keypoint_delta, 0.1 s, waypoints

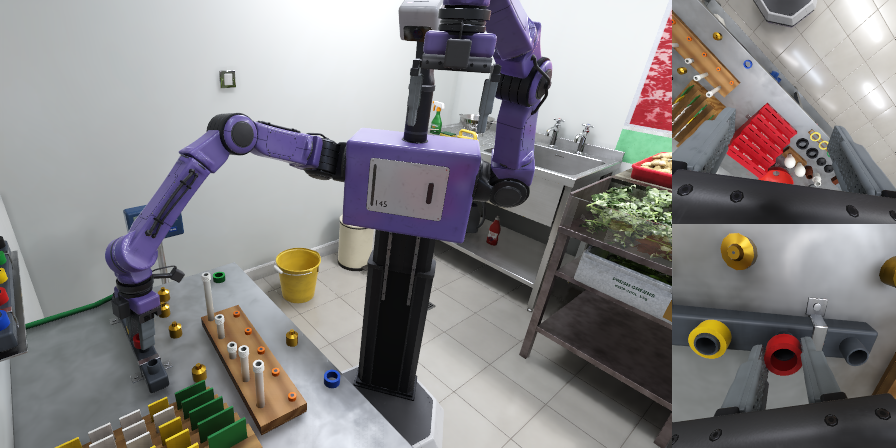R -403 634 676, -5 100 -7, 81 0 -59, 35. L 177 122 623, 0 100 0, 96 0 -28, 94. Base. Camera 704, 2 44 90, 100 -4 0

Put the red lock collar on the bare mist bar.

R496512491513500513506500518 L499500499499500501499501501 B500500500
